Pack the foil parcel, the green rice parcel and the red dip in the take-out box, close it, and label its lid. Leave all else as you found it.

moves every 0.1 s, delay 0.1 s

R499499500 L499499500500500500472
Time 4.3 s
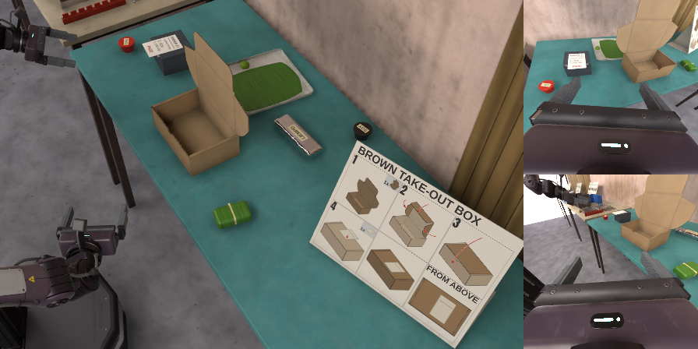C550 R407764446496524597600499505110e360688350 L366763585592536515516499401110e303671603

L506503502500500502500
L518510506499500506500
L530516511498500510500
L538520515498500514500
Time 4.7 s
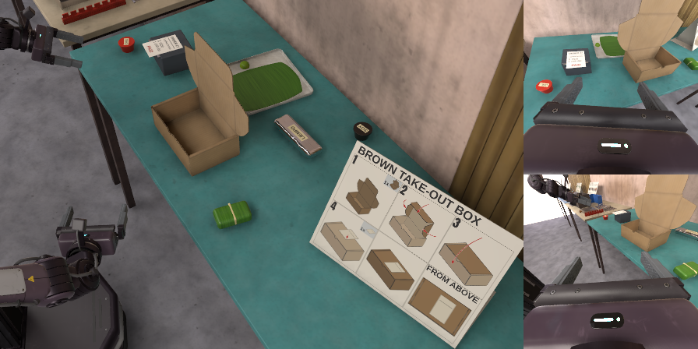C550 R406764446496524597600499505110e360688350 L374767588589544514516499401089e304668604

L542522517497500516500
R499500499 L543522517497500516500
L536518515498500514500
L527513512499500512500
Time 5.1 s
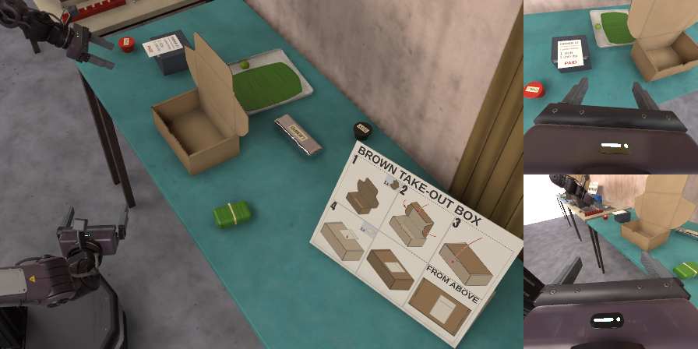C550 R407764446496524597600499505110e360688350 L393776595577562513517499401082e305667604

L515508507499500508500
L505503502
hold
hold
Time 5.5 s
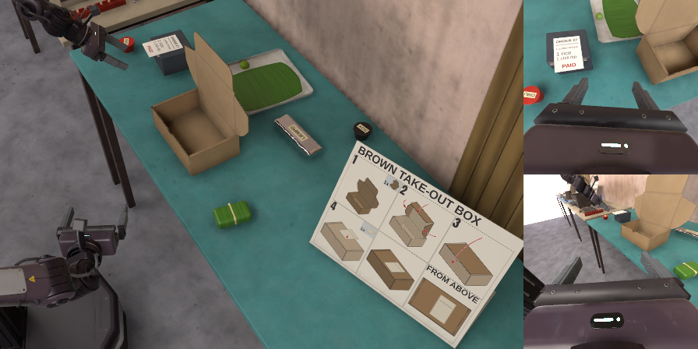C550 R407764446496524597600499505110e360688350 L397779597573568512517500401082e305669604

hold
hold
L499500498
hold
L498499499
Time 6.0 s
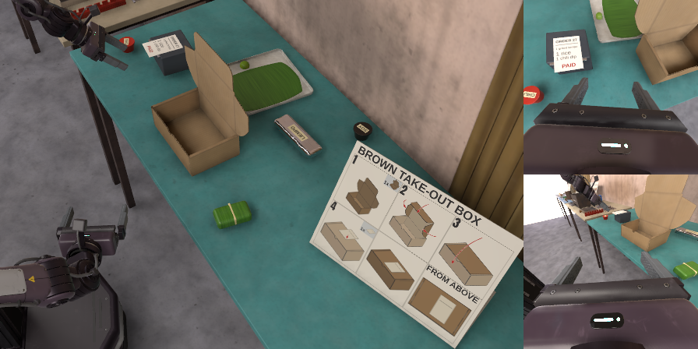C550 R407764446496524597600499505110e360688350 L397779597573568512517500401082e305669604

hold
hold
hold
B502500501
B508499505
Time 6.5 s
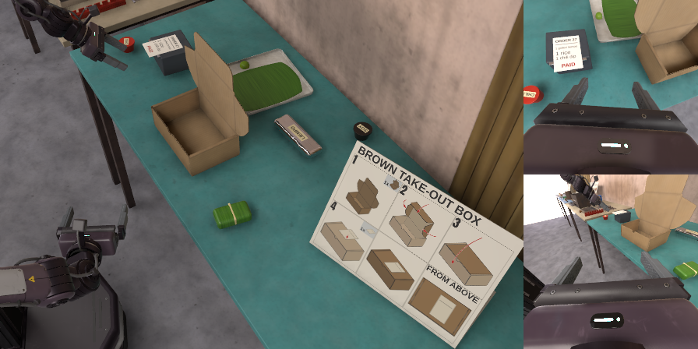C550 R407764446496524597600499505110e361688350 L397779597573568512517500401082e306669604

B516499510
B523498515
B530498519
B537498523
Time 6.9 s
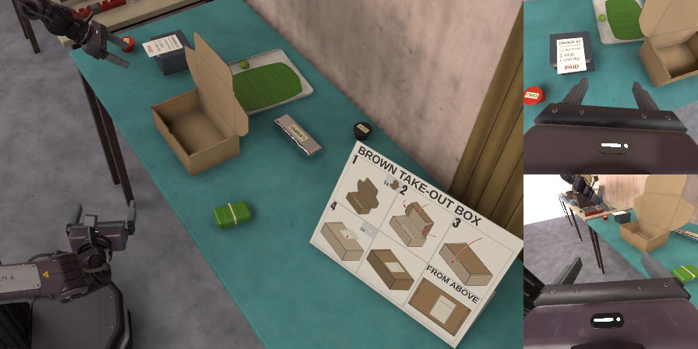C550 R415764450492524597600499508110e375689354 L400778601572568515520500402082e309669605

B543498527
B547497530
B550497532
B552497533
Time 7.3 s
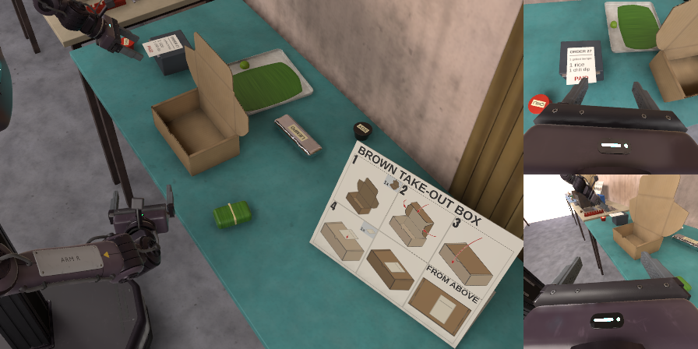C550 R436764462484524596599499517110e406689363 L408779611571568521529500404082e318669607

B553497534
B553497534
B552497533
B550497531
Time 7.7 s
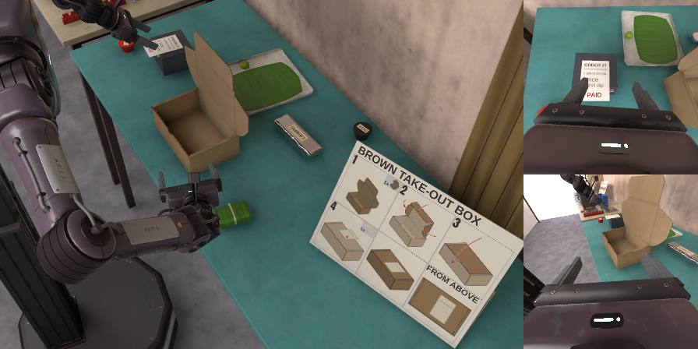C550 R460764479474524593596499527110e440688377 L417779624568568528538500408082e327669611

B546498529
B541498527
B536498523
B530498519
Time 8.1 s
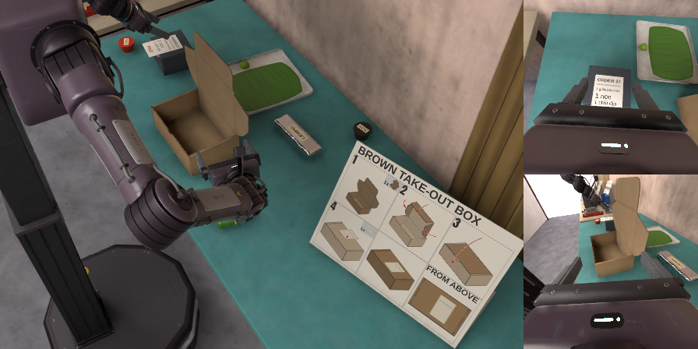C550 R478764496466524591594500535110e465688391 L422779636565568534546500411082e333669615

B523498515
B515498510
B508499505
hold
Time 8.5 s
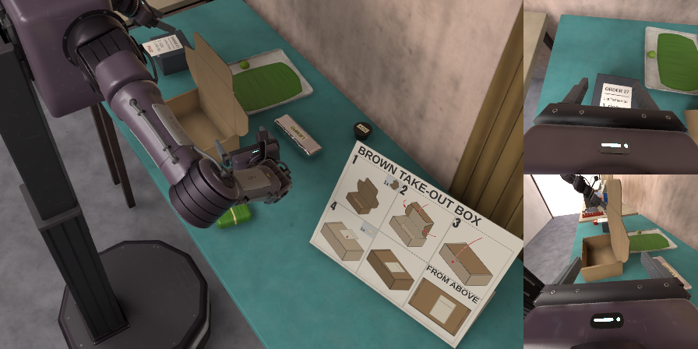C550 R486764503462524589592500539110e475688397 L425779642564568536550500413082e336669616

hold
hold
hold
hold
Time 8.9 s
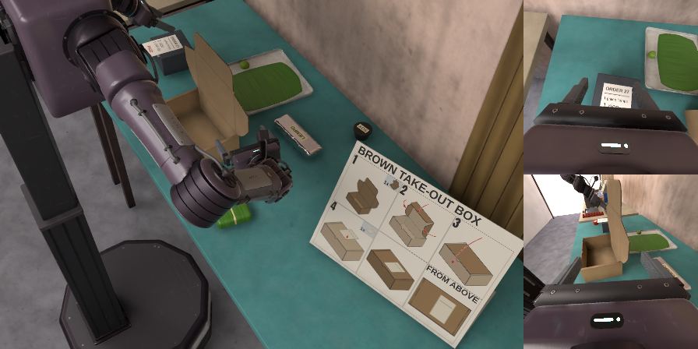C550 R485764503462524589592499539110e475688397 L424778641564568537550500413082e336669616

hold
hold
hold
hold
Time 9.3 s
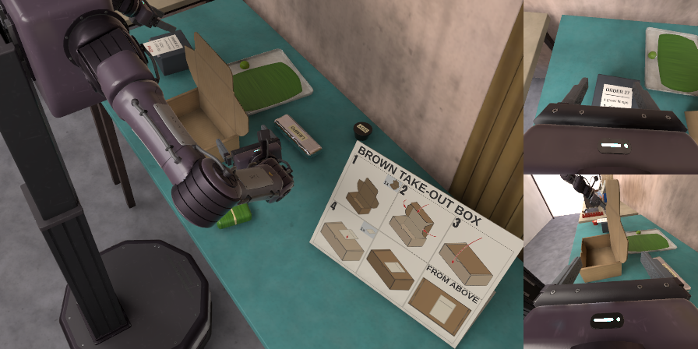C550 R486764503462524589592499539110e475688397 L425779642564568537550500413082e336669616

R500500500
R508504507496499498500
R516508514491498495474
R524512520487498493500
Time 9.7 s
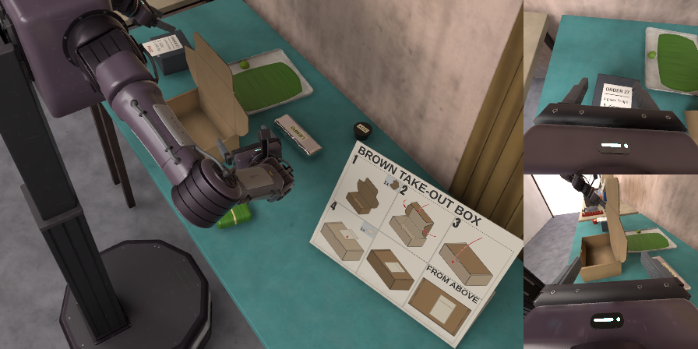C550 R488765506462529588592499540110e477691399 L424778641564568537550500413082e336669616

R528514523485497492500
R529513524484497491500
R528513523483497490500
R527512522483497490500
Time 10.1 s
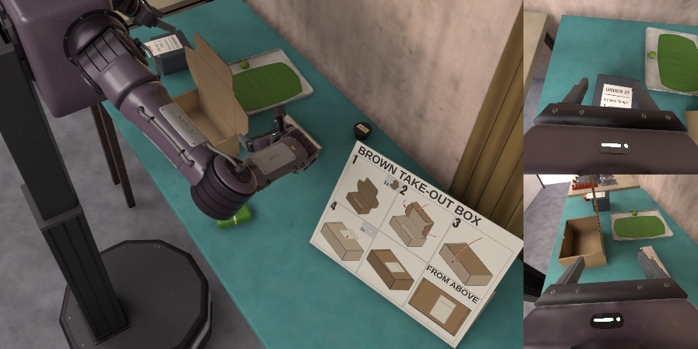C550 R501772516463552577590498544085e485697411 L425779642564568537550500413082e336669616

R526512522484497491500
R526512522484497491500
R525513521483497491500
R525513521483497491500
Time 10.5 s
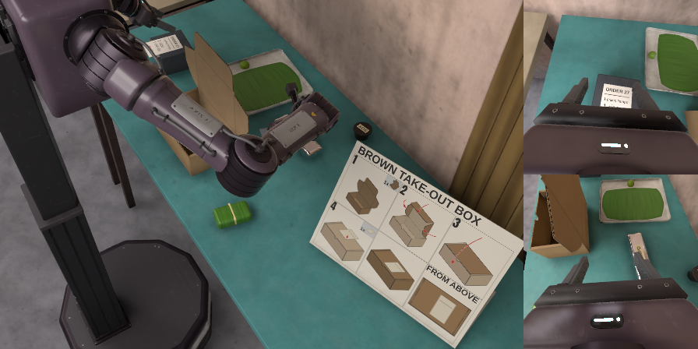C550 R513777526468574560587497549084e495700429 L425779641564568537550500413082e336669616

R524514521484497490500
R523515521484497490500
R521515520484497491500
R518512517487497493500
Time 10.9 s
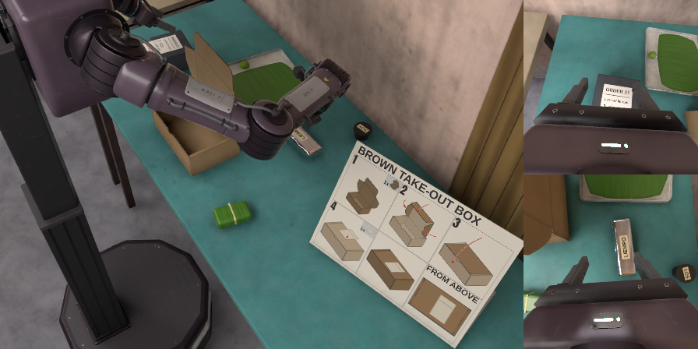C550 R524784536477590538584499554084e501698454 L425779642564568537550500413082e336669616

R513509512490498494500e501489545
R507504505e501491526
R502500500499500498500
hold
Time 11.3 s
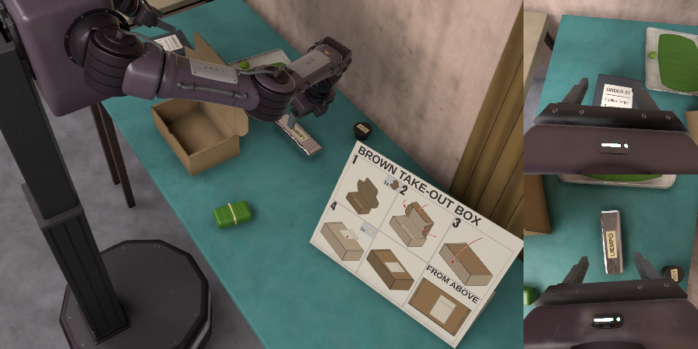C550 R529788541482595526583500556084e501695465 L424779642564568537550500413082e336669616

hold
hold
hold
hold
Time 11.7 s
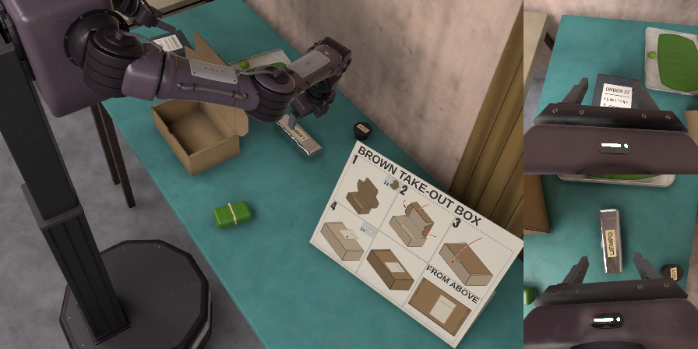C550 R529788540483595526583499556084e501695465 L424779641564568537550500413082e336669616

R498499498
hold
hold
hold
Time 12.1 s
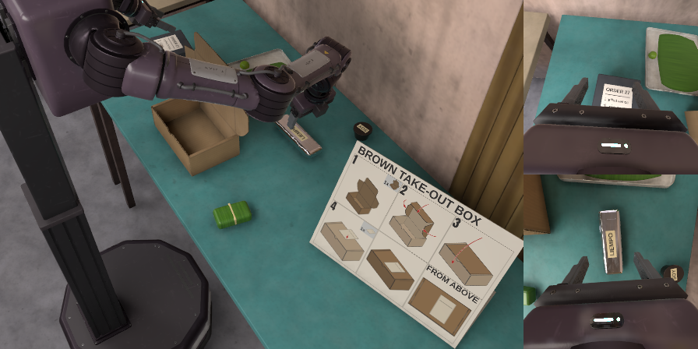C550 R528788540483595526583499556084e501695464 L424779642564568537550500413082e336669616

hold
R498509501
R496521504
R493531507500501501500e492506527
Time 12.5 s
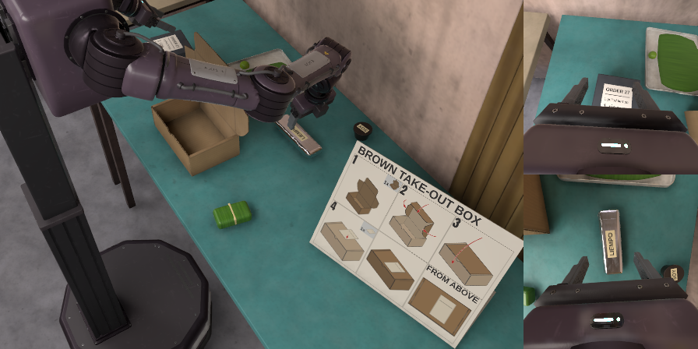C550 R528791541483595526583500556084e500697467 L424779642564568537550500413082e336669616

R494535509e489506533
R495532508e486510532
R494528506e484511528
R495520503500500499500e486509524
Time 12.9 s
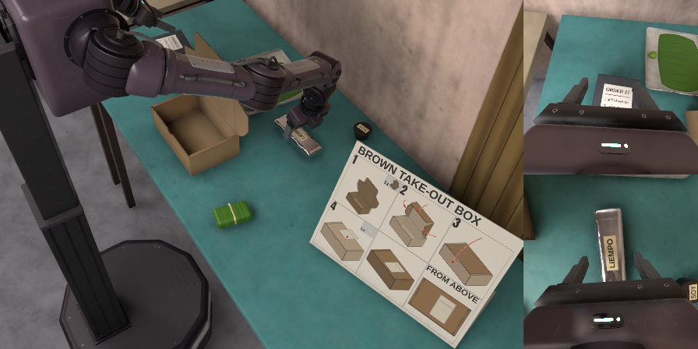C550 R526806545482595526583501556084e495701480 L424779642564568537550500413082e336669616

R496513501e488507518
R498505500e493503511
hold
R499499498
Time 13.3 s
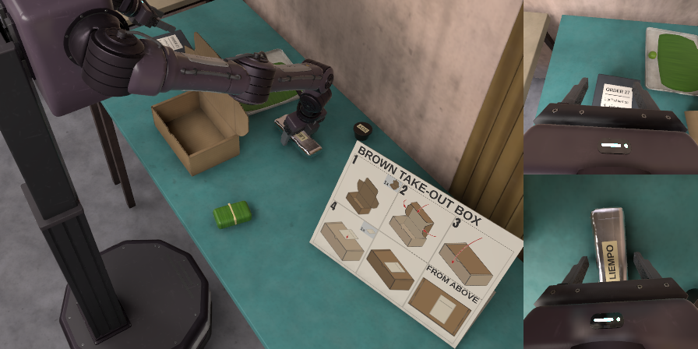C550 R525811547483595525583500556084e492702484 L424779642564568537550500413082e336669616

R499499498500500500495
hold
R498498498
R498498498500500500495
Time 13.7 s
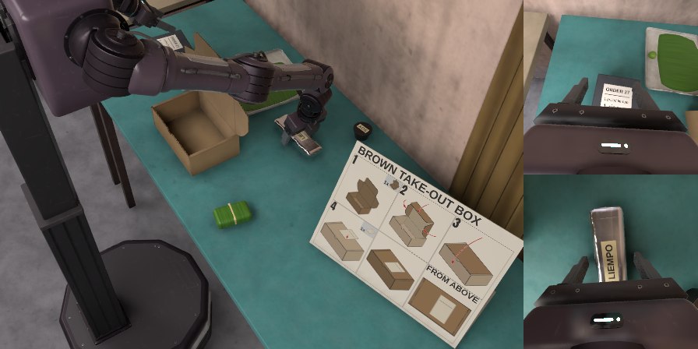C550 R525811547483595525583500556079e492702484 L424779642564568537550500413082e336669616

hold
R498499498500500500495
hold
R498499498500500500495
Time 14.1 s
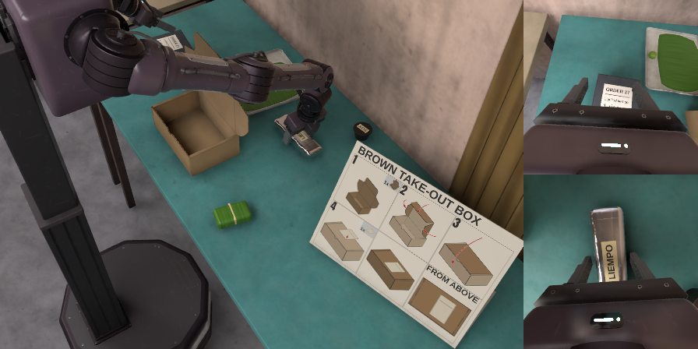C550 R525811547482595525583501556070e492702484 L424779642564568537550500413082e336669616

hold
R499499497501500500495
hold
R499498498500500500495
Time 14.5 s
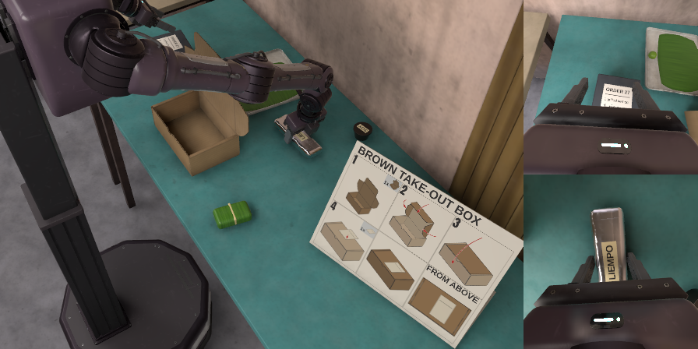C550 R525811546482595526583500556060e492702483 L424779642564568537550500413082e336669616

hold
R498498498500500500495
R498499498
hold
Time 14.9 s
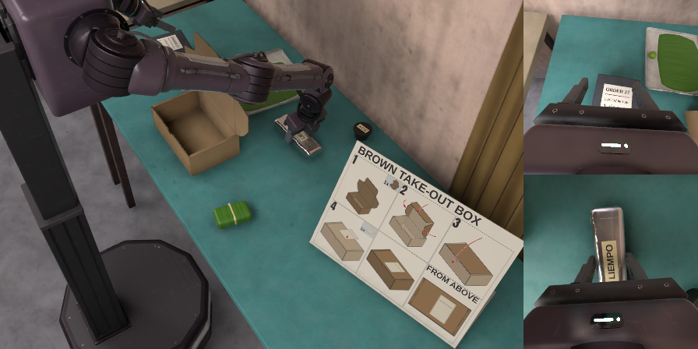C550 R525811547482595525583500556054e492702484 L424779642564568537550500413082e336669616

hold
R499499498500500500495
hold
hold
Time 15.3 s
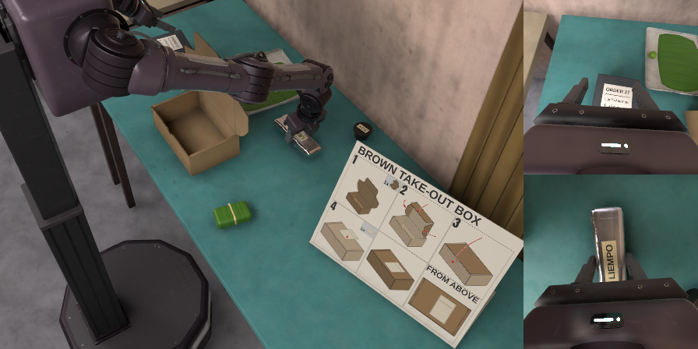C550 R525811547482595525583500556054e492702484 L424779642564568537550500413082e336669616

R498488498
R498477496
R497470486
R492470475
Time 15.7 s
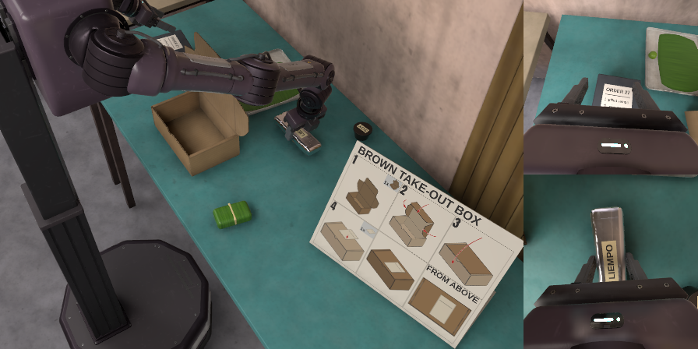C550 R524805546483595525583500556054e498698474 L425779642564568536550500413082e336669616

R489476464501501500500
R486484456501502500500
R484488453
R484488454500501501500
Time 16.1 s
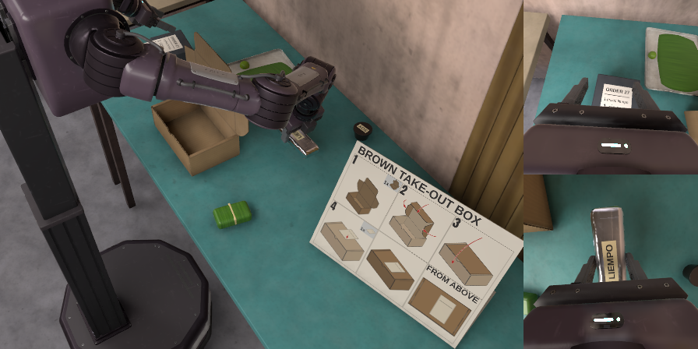C550 R520796529484595526584499554054e503693449 L424779641564568537550500413082e336669616

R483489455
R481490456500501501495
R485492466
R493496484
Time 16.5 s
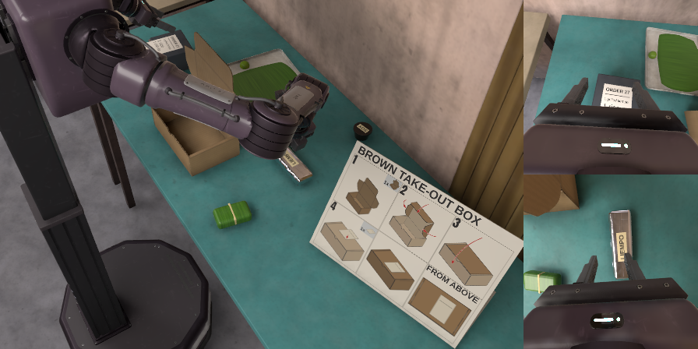C550 R512791510484595527585500553049e500689429 L424779642564568537550500413082e336669616

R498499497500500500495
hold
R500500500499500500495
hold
